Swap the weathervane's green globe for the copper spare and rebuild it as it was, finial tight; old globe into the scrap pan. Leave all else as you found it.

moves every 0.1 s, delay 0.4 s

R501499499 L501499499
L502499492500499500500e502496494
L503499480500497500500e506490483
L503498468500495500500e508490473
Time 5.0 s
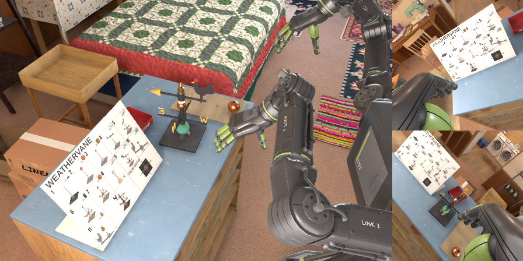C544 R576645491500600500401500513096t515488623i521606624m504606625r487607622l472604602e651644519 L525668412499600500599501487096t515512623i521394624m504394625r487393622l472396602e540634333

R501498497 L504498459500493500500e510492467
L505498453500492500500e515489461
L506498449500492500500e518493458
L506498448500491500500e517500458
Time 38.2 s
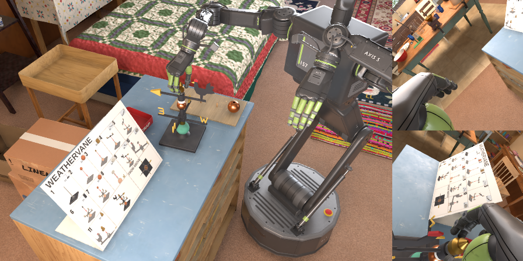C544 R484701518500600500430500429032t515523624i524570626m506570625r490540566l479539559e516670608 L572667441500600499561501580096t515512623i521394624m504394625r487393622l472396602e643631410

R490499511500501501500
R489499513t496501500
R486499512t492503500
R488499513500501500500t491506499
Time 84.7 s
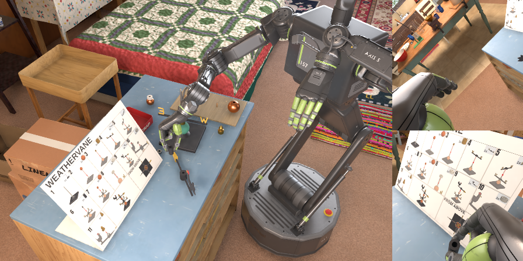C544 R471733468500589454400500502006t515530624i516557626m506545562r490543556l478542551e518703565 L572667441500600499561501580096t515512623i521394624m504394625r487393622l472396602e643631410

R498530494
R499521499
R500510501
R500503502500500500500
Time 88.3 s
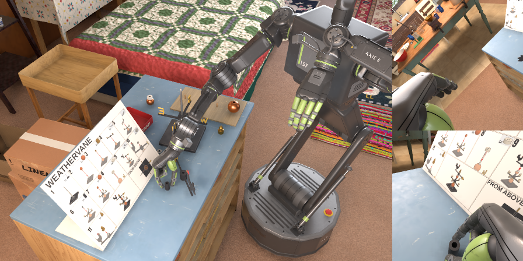C544 R467759451508588453402499481021t514521624i515568626m507545564r490542557l478541552e526705544 L572667441500600499561501580096t515512623i521394624m504394625r487393622l472396602e643630410

hold
hold
R501495503l500500501
R500487505i500499500r500500501
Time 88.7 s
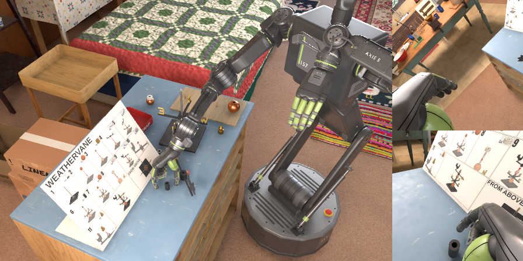C544 R467759451508588453402499481036t515512624i515582625m507543572r490540562l479539557e526705544 L572667441500600499561501580096t515512623i521394624m504394625r487393622l472396602e643630410

R499476508
R499463508
R500453512500501500500
R503448520500503500500
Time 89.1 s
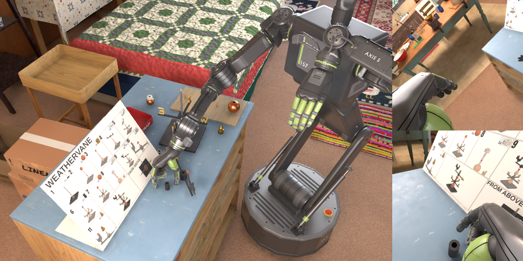C544 R467757452508588453402499481035t515512625i515582625m506544574r490540565l479539559e525705546 L572667441500600500561501580096t515512623i521394624m504394625r487393622l472396602e643630410

R507449530500505500500e485490531
R510453541500508499500
R511457549500510499500
R511459553500511499500
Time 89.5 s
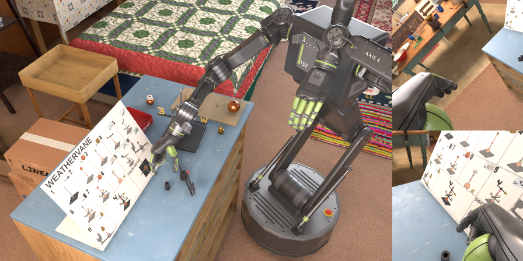C544 R467739457507588453401499483035t515512625i515581625m506544574r490540566l479539559e520702554 L572667441500600500561501580096t515512623i521394624m504394625r487393622l472396602e643630410

R512460553501511499500
R512461552501510499500e494486535
R512461552501510499500e495483534
R512460552501511499500e496483532
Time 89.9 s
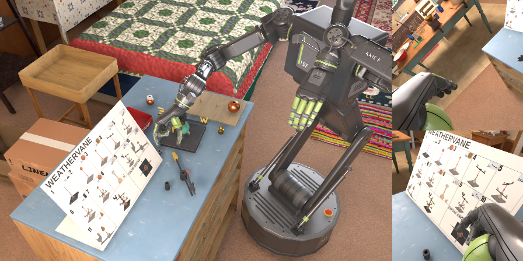C544 R472720476500588452400498498035t515512625i515581625m506544574r490540566l479539559e516700571 L572667441500600500561501580096t515512623i521394624m504394625r487393622l472396602e643631410

R512461551500511499500
R512463550500510499500
R511469546501510499500
R509481539501509499500
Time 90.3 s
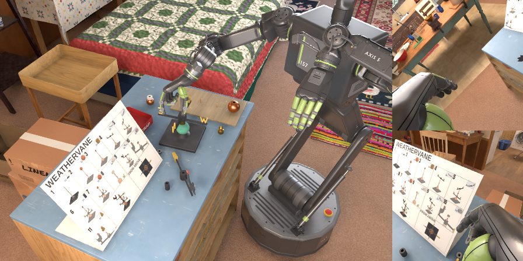C544 R477703498492588453401499514035t515512625i515581625m506544574r490540566l479539559e515693586 L572667441500600499561501580096t515512623i521394624m504394625r487393622l472396602e643630410

R507497530501506499500
R505517520501504499500
R503535512500503499500
R502549505e514512521
